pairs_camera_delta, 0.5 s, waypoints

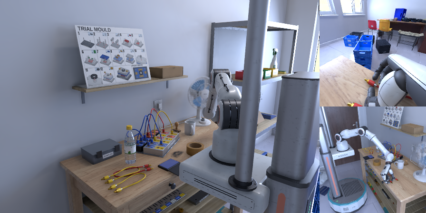R 532 218 1719, 26 70 67, 87 13 -47, 13, tips 24 42 155, 24 91 156, 9 62 105, -14 57 93, -30 56 82. Base. Camera 641, 0 -97 -25

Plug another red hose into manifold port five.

position x=-2 y=+2 z=+2 rotation rx=+1.6 ry=-1.6 rz=-0.9 grip=-2 thumb thumb_x=+0 thumb_y=+2 thumb_z=+0 index index_x=+0 index_y=-2 index_z=+0 middle middle_x=+0 middle_y=+0 middle_z=+1 ring ring_x=+0 ring_y=+0 ring_z=+0 little little_x=+0 little_y=+0 little_z=+3 | base forward=+0 left=+0 turn_left=+0.0
